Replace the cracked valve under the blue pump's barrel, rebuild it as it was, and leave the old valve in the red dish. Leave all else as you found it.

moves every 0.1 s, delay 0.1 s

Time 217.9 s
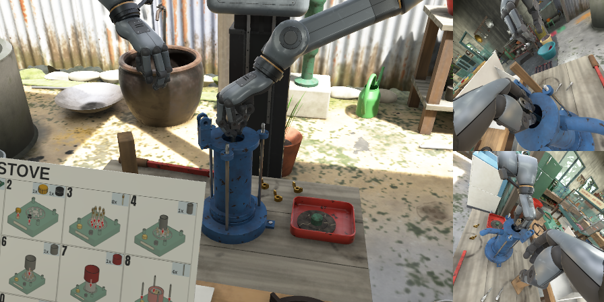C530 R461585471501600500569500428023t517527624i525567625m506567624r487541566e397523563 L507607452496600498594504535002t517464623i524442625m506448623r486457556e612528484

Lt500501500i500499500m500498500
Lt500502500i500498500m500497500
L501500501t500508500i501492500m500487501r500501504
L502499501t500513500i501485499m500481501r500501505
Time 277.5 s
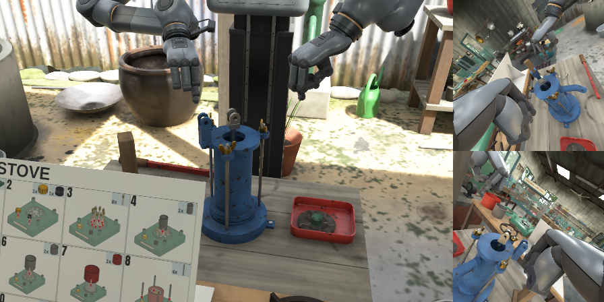C530 R483593465508595470513469406000t524544581i523547624m506544575r487540567e408565563 L543584448499600499595502533000t523457581i524453624m506456575r487460567e622487501

R514505498495509498500 L502498499500501499500
R510504499496507498500
R506503499498505499500
hold
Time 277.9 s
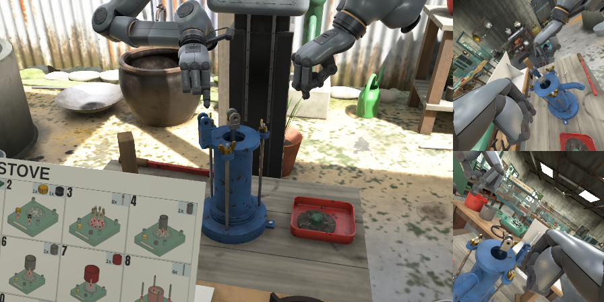C530 R489595464507593463499463407000t524544581i523547624m506544575r487540567e417576562 L544584447500600500595500532000t523457581i524452624m506456575r487460567e622486501

R501500499500501500500
hold
hold
R501501501
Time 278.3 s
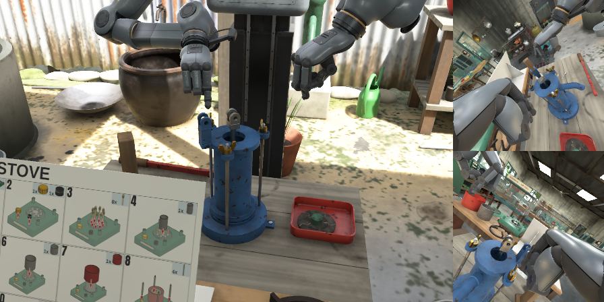C530 R489595463506592462497463407000t524544581i523547624m506544575r487540567e419578562 L544584447500600500595500532000t523457581i524452624m506456575r487460567e622486501

R508507503 L500500500
R515514506
R513519505e507507502
R507519501e503504502
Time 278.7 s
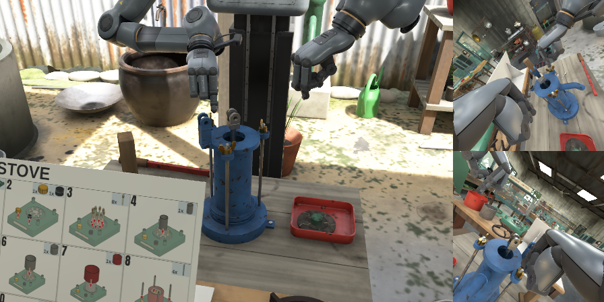C530 R494599465506593463498463407000t524544581i523547624m506544575r487540567e421580562 L544584447500600500595500532000t523457581i524452624m506456575r487460567e622486501

R502513491e503503496
R499505483e503501489
R492500484
R484499490
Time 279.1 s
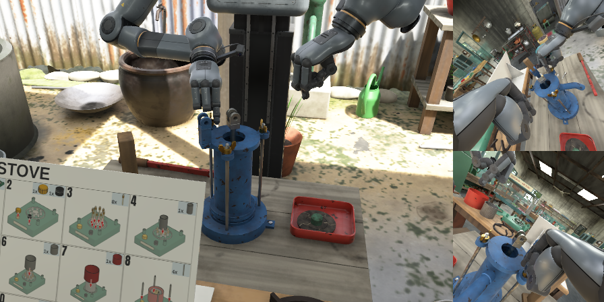C530 R494604461506592462498463407000t524544581i523547624m506544575r487540567e423581560 L544583447500600500595500532000t523457581i524452624m506456575r487460567e622486502

R479500500
R479500510499500500500
R487500518
R497500522i500498499
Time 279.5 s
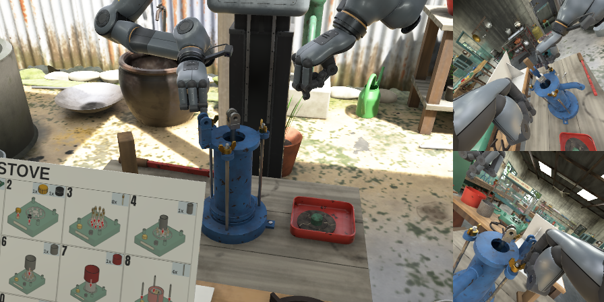C530 R486604462506592462498462408000t524544581i524549624m506544575r487540567e419578563 L544584447500600500595500532000t523457581i524452624m506456575r487460567e622486502

R509500519
R518500514e506507500
R522500503
R521500493
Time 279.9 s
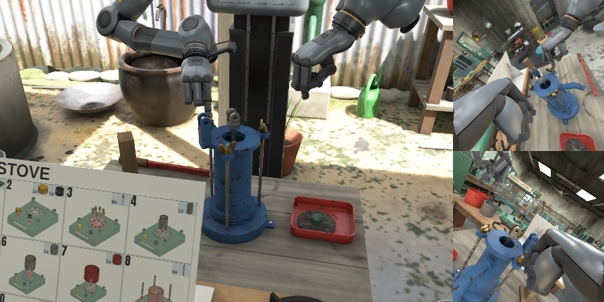C530 R490604468506592462498462408000t524543581i523547624m506544575r487540567e419578568 L544584447500600500595500532000t523457581i524452624m506456575r487460567e622486501

R515500484
R505500478
R493500480
R484499485
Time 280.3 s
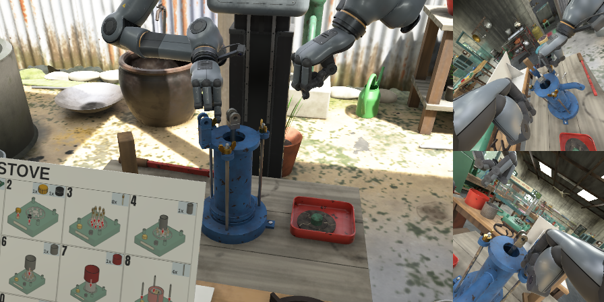C530 R495604462506592462498462407000t523543581i523545623m506544575r487540567e424582561 L544583448500600500595500532000t523457581i524452624m506456575r487460567e622486502

R478500496
R478500506i500502501e484487514
R484501516i500502501
R493500521
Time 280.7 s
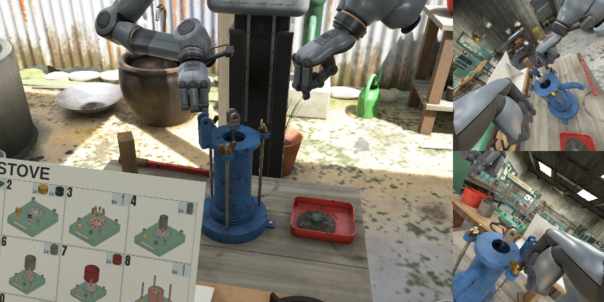C530 R487604461506592462498462408000t524543581i524548624m506544575r487540567e419578563 L544584447500600500595500532000t523457581i524452624m506456575r487460567e622486502

R504500521i500498499
R515500516
R522500506i500497499
R526500497i499493497
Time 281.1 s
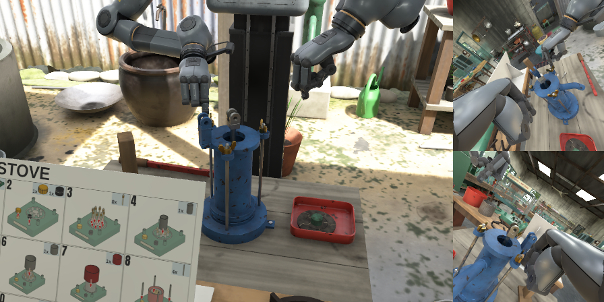C530 R489604468506592462497462408000t524544581i524549624m506544575r487540567e419578569 L544584447500600500595500532000t523457581i524452624m506456575r487460567e622486501

R518500486i500497499
R508500478e506503478
R496500479
R485500483i500504502
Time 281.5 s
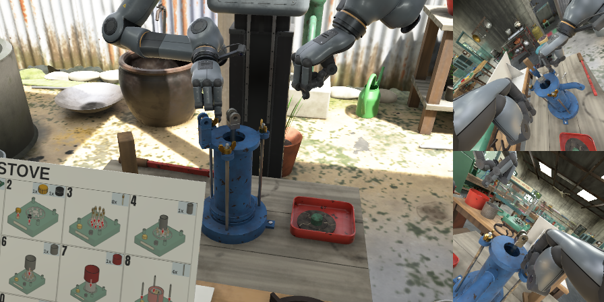C530 R495604462506592462498462408000t524544581i523542622m506544575r487540567e424582562 L544584448500600500595500532000t523457581i524452624m506456575r487460567e622486501

R479501493i500504502
R477501504i500504502
R482500514
R490500520
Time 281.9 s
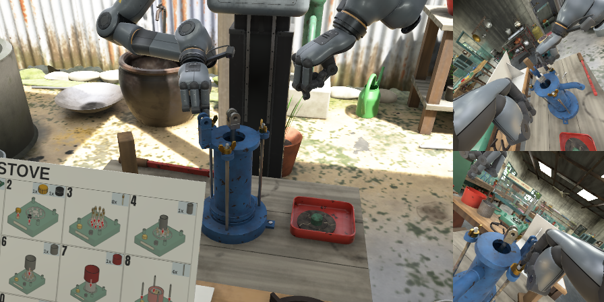C530 R487604460506592462498462408000t524544581i524549624m506544575r487540567e420579563 L544584447500600500595500532000t523457581i524452624m506456575r487460567e622486502

R502500522
R512500518i500498499
R521500509i500497499e509509495
R523500498
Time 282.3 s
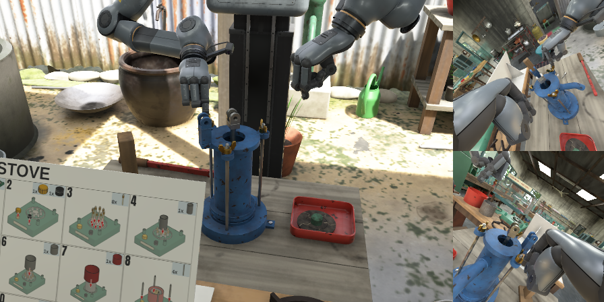C530 R489605468506592462498462408000t524544581i524548624m506544575r487540567e419579570 L544584447500600500595500532000t523457581i524452624m506456575r487460567e622486501

R519500488
R511500480i500499500
R499500479
R488500481i500502501
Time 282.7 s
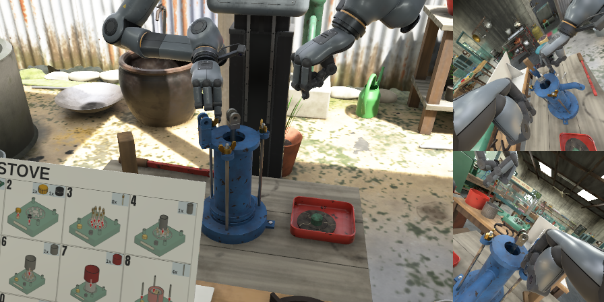C530 R495605463506592462498462407000t523544581i523544622m506544575r487540567e424583563 L544583448500600500595500532000t523457581i524452624m506456575r487460567e622486502

R481500490i500504502
R477500500i500503501
R480500511i500502501e485488516
R488500518i500499500
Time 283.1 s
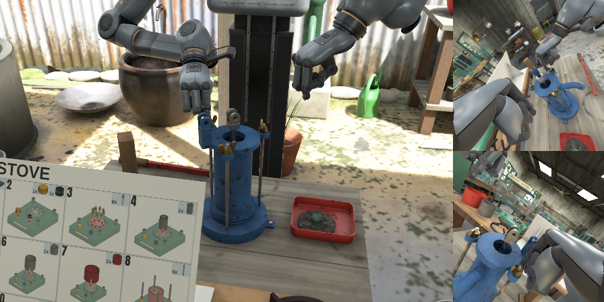C530 R488605460506592462498462408000t524544581i524549624m506544575r487540567e421580563 L544584447500600500595500532000t523457581i524452624m506456575r487460567e622487502

R499500521i500499500
R509501520
R519501511i500496499
R524500502
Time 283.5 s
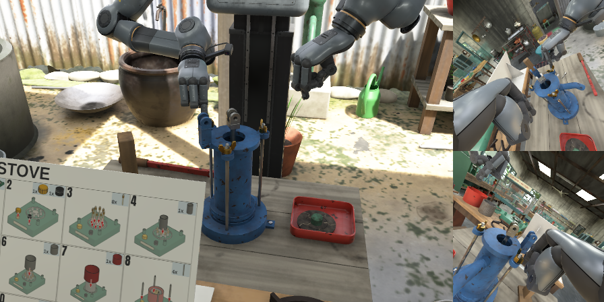C530 R487605468505592462497462408000t524544581i524552625m506544575r487540567e419578570 L544584447500600500595500532000t523457581i524452624m506456575r487460567e622487502

R523500491i500496499
R516500481
R503500478e503500480
R491500480i500501500 L500500500
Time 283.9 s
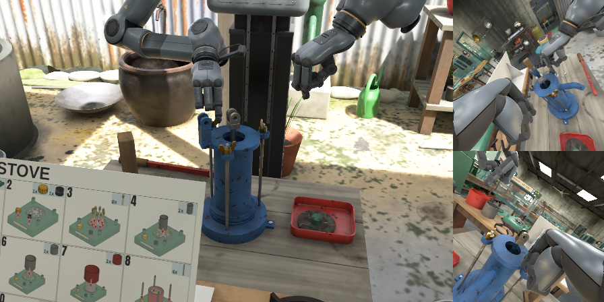C530 R496605463506592462498462407000t524544581i523544622m506544575r487540567e425583564 L544584448500600500595500532000t523457581i524452624m506456575r487460567e622486502

R483500488 L499500500
R482500496
R484500502i500502501
R485500505i500502501 L499500500
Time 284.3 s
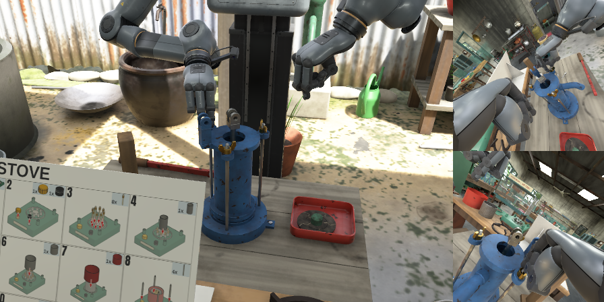C530 R491605459507592462498462407000t524544581i523544622m506544575r487540567e422581562 L545584447500600500595500532000t523457581i524452624m506456575r487460567e622487502

R485500507i500502501 L497500500
R485501508
Ri500495498
Ri499493498 L497499501
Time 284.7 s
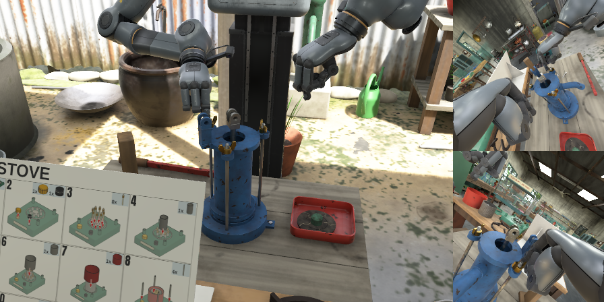C530 R488605462507592462498462408000t524544581i524555626m506544575r487540567e420579565 L545584447500600500595500532000t523457581i524452624m506456575r487460567e622487502

Ri499491497
Ri499489496
R496501502 L500499501
R496501504i499487495 L500499501
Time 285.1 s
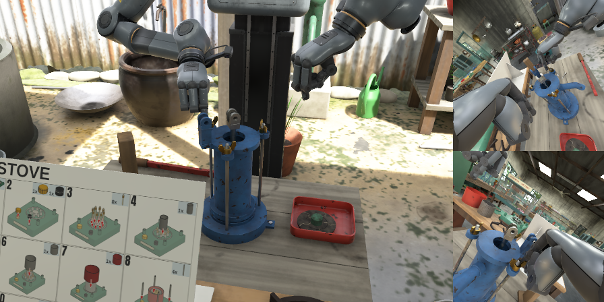C530 R487605462507592462498462408000t524544581i524555626m506544575r487540567e419579566 L544584447500600500595500532000t523457581i524452624m506456575r487460567e622486501

R496500507
R496500510i499484494
R497500512i499485494
R498500511i498481493 L499499502
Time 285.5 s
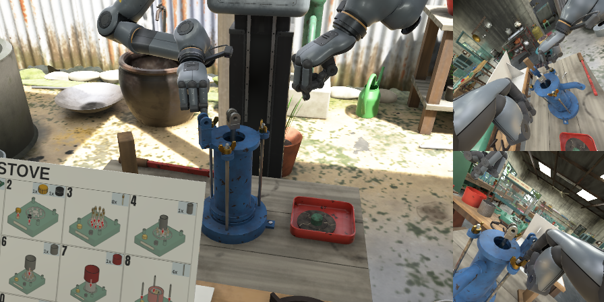C530 R487605463506592462498462408000t524544581i524558627m506544575r487540567e419579567 L544584447500600500595500532000t523457581i524452624m506456575r487460567e622486502

Ri498479492
Ri498476491
hold
Ri498474490
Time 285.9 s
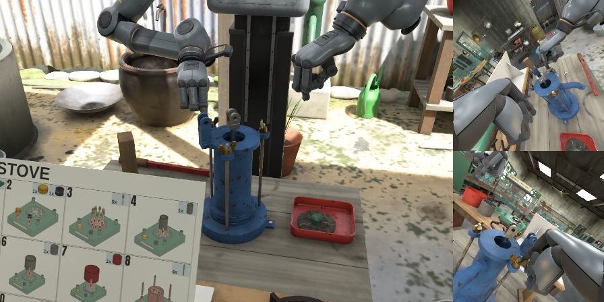C530 R487605464506592462498462408000t524544581i525559627m506544575r487540567e419579568 L544584447500600500595500532000t523457581i524452624m506456575r487460567e622487501

R499500509i498474489
R501501511
R502501512
Ri498473489
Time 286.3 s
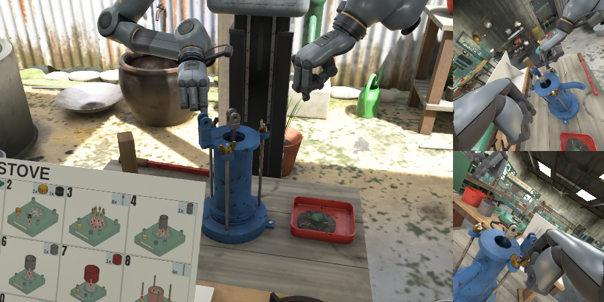C530 R487605464506592462497462408000t524544581i525559627m506544575r487540567e420579568 L544584447500600500595500532000t523457581i524452624m506456575r487460567e622487502

R502500510i498471489
R502500510i498473489
hold
R502501507i498472489
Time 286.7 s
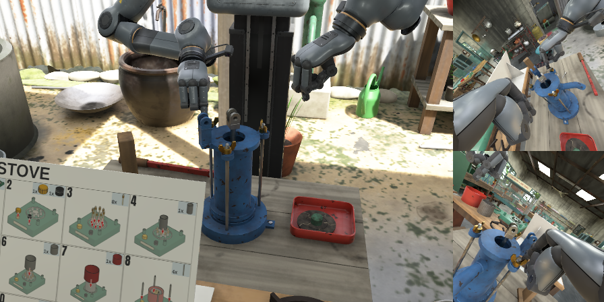C530 R487605464506592462497462408000t524544581i525560627m506544575r487540567e420579568 L544584447500600500595500532000t523457581i524452624m506456575r487460567e622487501

R503500502
R504495499i498473489
R504488500e497496491
R503480502i498478490
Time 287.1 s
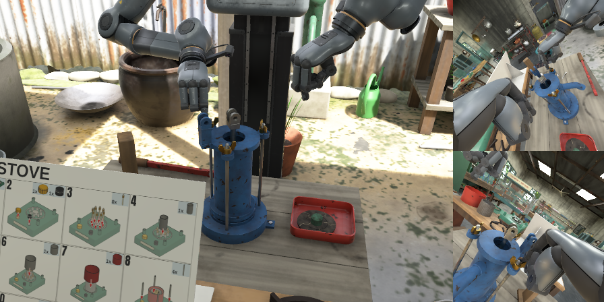C530 R488604462506592462497462407000t524544581i524552625m506544575r487540567e420580566 L544584447500600500595500532000t523457581i524452624m506456575r487460567e622487502

R501473504i498480491
R500474504i500494498
R500481501i500503502
R499489499i500503501
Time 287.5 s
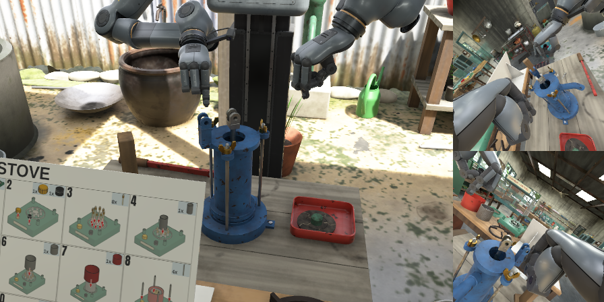C530 R488594464506592462498462408000t523542581i523543622m506544575r487540567e419578563 L544583448500600500595500532000t523457581i524452624m506456575r487460567e622486501

R500494499i500502501
Ri500502501
hold
hold
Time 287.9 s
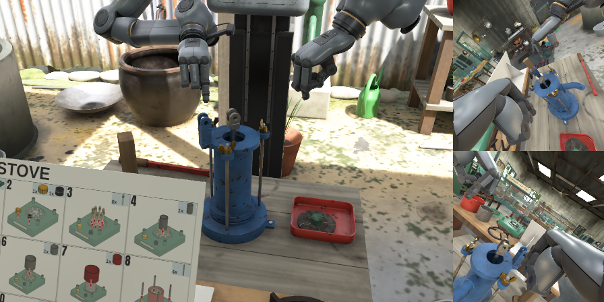C530 R488592463506592462498462408000t523543581i523547624m506544575r487540567e419577562 L544584447500600500595500532000t523457581i524452624m506456575r487460567e622486501

Rt500501501i500502501
Rt500500512i501515504m500501508r500499503
Rt497486534i503530505m500512531r500499521
Rt494458541i504546501m500541546r499523547
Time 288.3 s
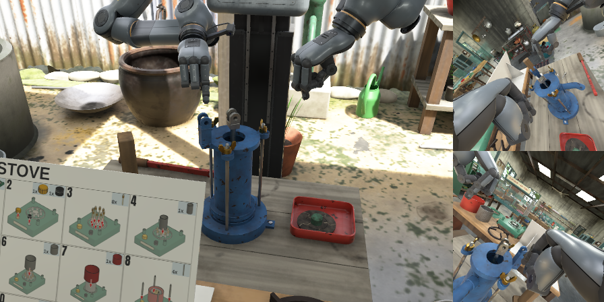C530 R488592463506592462498462408000t523544589i524557627m506544581r487539570e419577562 L544584447500600500595500532000t523457581i524452624m506456575r487460567e622486501

Rt494448526i504542496m500554536r496558548
Rt497459507i503528495m500545516r495559529
Rt499479498m500526502r497538506
Rm500512500r498518498
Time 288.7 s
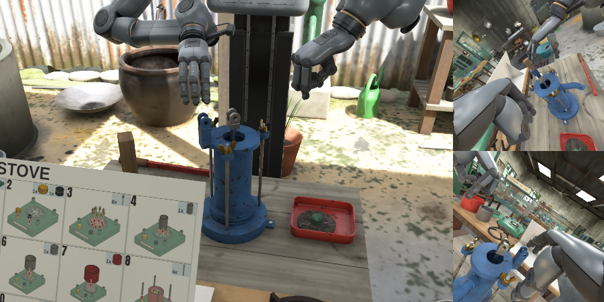C530 R488592463506592462498462408092t517492623i529603625m506598625r483594623e419578562 L544584447500600500595500532000t523457581i524452624m506456575r487460567e622486501

R500500500r499510499
hold
Rr500502500
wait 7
R488494496503500500500t500508502i499494502m500498500r500498500
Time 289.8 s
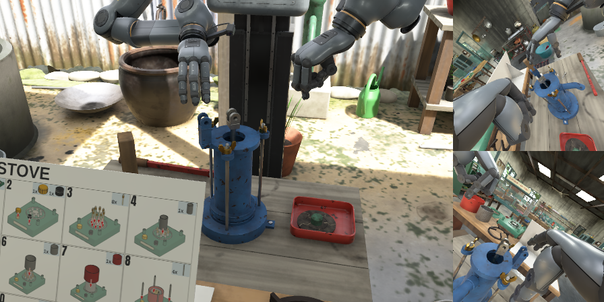C530 R488592463506592462498462408096t517488622i529606623m506606625r482607621e419578562 L544584447500600500595500532000t523457581i524452624m506456575r487460567e622486501

R476491493507501501500t500513501i499488501m500493499r501492500
R469498498509502501500t500516501i499486501m500489500r501489500
R468510506510502502500t500512500i499490499m500488500r501490499e482481511
R475526517508502501500t500512500i499490499m500488500r501489499e486486522
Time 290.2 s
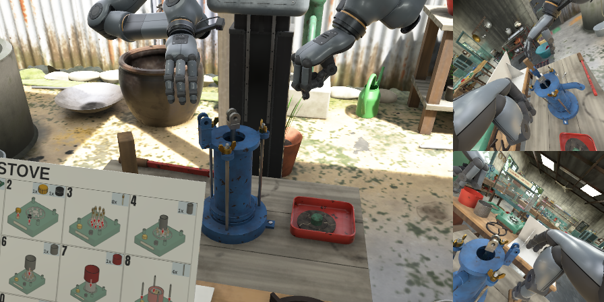C530 R480590462505595470497470405079t517500624i528593625m506599624r483599621e414573561 L544584447500600500595500532000t523457581i524452624m506456575r487460567e622486502

R484537525506501501500t500512500i499489500m500488500r501489500e493494531
R489541528505501501500t500512500i499487500m500488500r501487500e498498533
R490542528505501501500t500510500i499488500m500488500r501488500
R490542528505501501500t500508500i500495500m500488500r501488500
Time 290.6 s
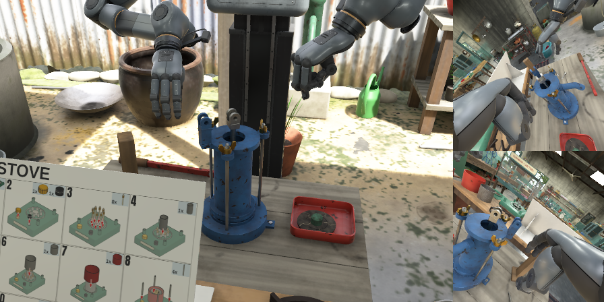C530 R471604472503598480495480402050t517515624i527580625m506584625r484585621e410569573 L544583447500600500595500532000t523457581i524452624m506456575r487460567e622486502

R490542528505501501500t500501500i500495500m500495500r500495500
R489543529505501500500t500502500m500495500r500495500
R490542529504501500500m500499500r500497500e502495523
R490542528504501501500t501511498i500494499m500496499e503497520
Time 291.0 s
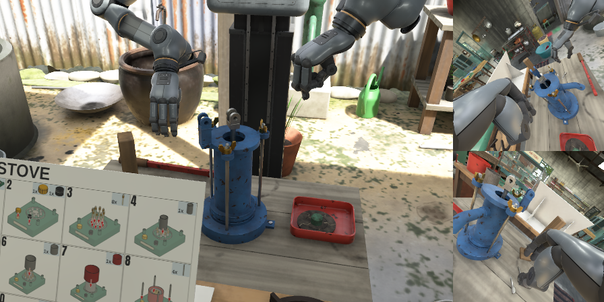C530 R467623485502599487494487401035t517521624i526572625m506574625r485574621e412568586 L544584447500600500595500532000t523457581i524452624m506456575r487460567e622487501

R489542528505501501500t500502500i500499500m500499500
R490540527505501500500t499498500i500501500m500499500
R490539526505501500500
R492534522504501501500i500502500
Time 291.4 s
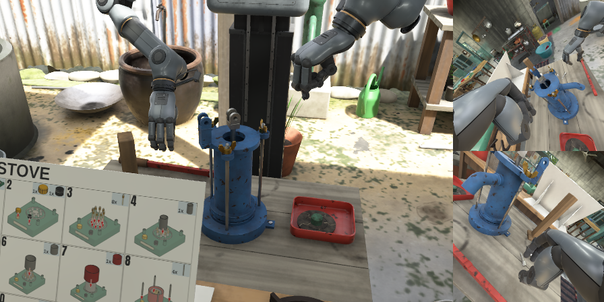C530 R462641497501600494493494400029t517525623i526569624m506571624r485572621e414567594 L544584447500600500595500532000t523457581i524452624m506456575r487460567e622487502

R493528519503501501500
R495521514502500500500
R496514509502500500500
R498507505
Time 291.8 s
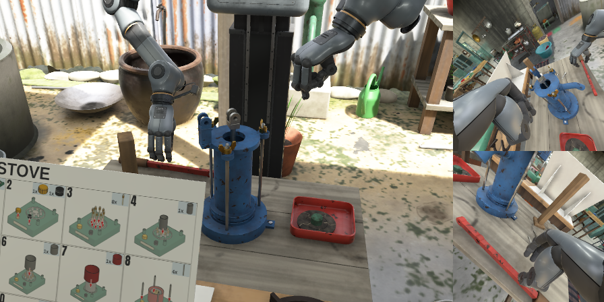C530 R459654506501600499492499400032t516522623i526571624m506571624r485572621e417568599 L544584447500600500595500532000t523457581i524452624m506456575r487460567e622487502

hold
hold
hold
hold
R499510503500503500500e505505502
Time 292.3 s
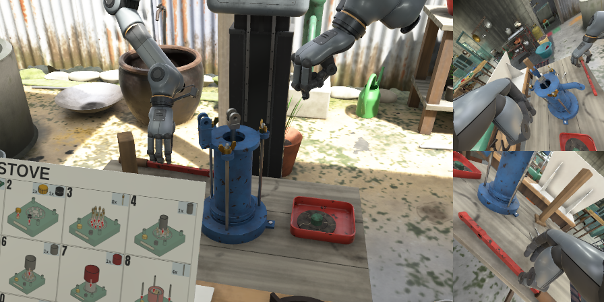C530 R459656507500600500492500400032t516522623i526571624m506571624r485572621e417568600 L544584447500600500595500532000t523457581i524452624m506456575r487460567e622487502

R498520506500506500500e512511505
R499521505500505500500e513512504
R500516501e509509501
R500509500e505505499
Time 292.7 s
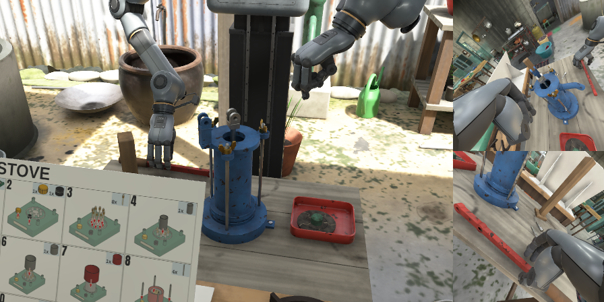C530 R458663509500600500486500401032t516522623i526571624m506571624r485572621e421572601 L544584447500600500595500532000t523457581i524452624m506456575r487460567e622487502

R500503500e501501500
hold
hold
Rt500503500i500498500m500497500r500497500
Rt500505500i500496500m500495500r500495500
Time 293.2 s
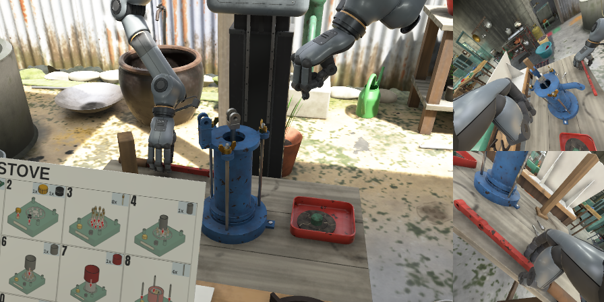C530 R458665509500600500486500401032t516522623i526571624m506571624r485572621e422573601 L544584447500600500595500532000t523457581i524452624m506456575r487460567e622487502

Rm500495500
Rt500504500i500496500m500495500r500495500
Rt500503500i500496500m500495500r500495500
Rt500503500i500496500m500495500r500495500
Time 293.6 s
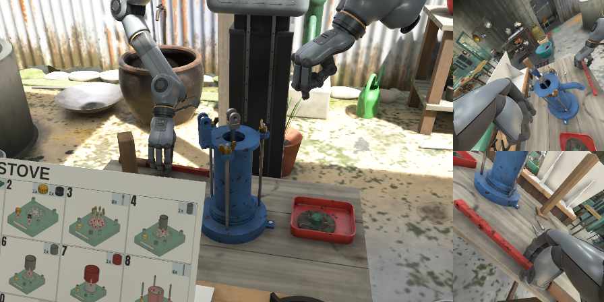C530 R458665509500600500486500401021t517528623i525566624m506564625r486565621e422573601 L544584447500600500595500532000t523457581i524452624m506456575r487460567e622487502

Rt500504500i500496500m500495500r500495500
Rt500504500i500496500m500495500r500495500
Rt500504500i500496500m500501500r500495500
Rt500504500i500496500m500502500r500495500
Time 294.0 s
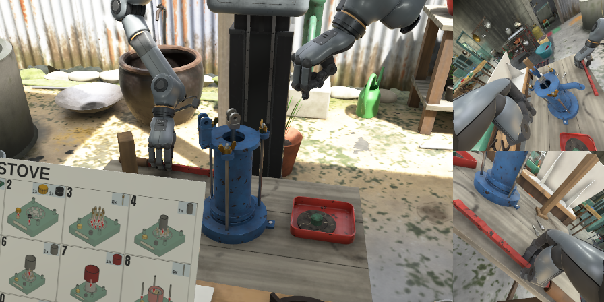C530 R458665509500600500486500401012t517532623i525561625m506559625r486559621e422573601 L544584447500600500595500532000t523457581i524452624m506456575r487460567e622487502

Rt501500500i500499500m500499500r500496500
Rt501512496i499493497m500494498
Rt503526489i499486494m500490496
Rt505535483i498481492m500489495r500494498
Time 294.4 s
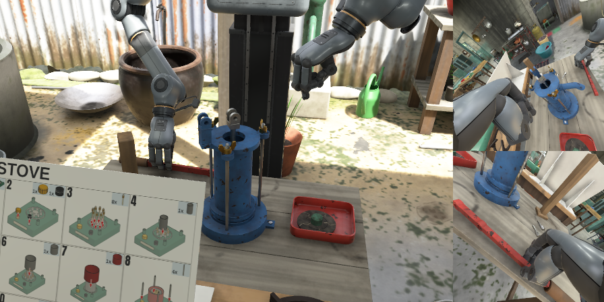C530 R458665509500600500486500401008t517534623i525560624m506558624r487555621e422573601 L544584447500600500595500532000t523457581i524452624m506456575r487460567e622487502

R500499500t505532484
R500495500i498481491r501493497
R500491500m500489495
R499483497t504531485i498480491
